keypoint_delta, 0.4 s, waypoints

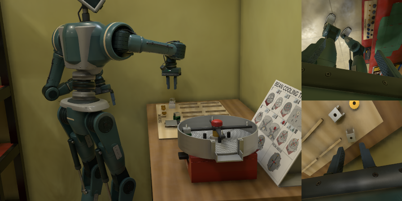R 110 428 2051, 0 100 -1, -90 0 44, 34. L -304 512 2013, 18 97 -16, 94 -22 -28, 110. Base. Camera 549, -1 24 97, 100 5 0

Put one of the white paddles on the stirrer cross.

R500531499500500501500500501 L500500500 B500500500
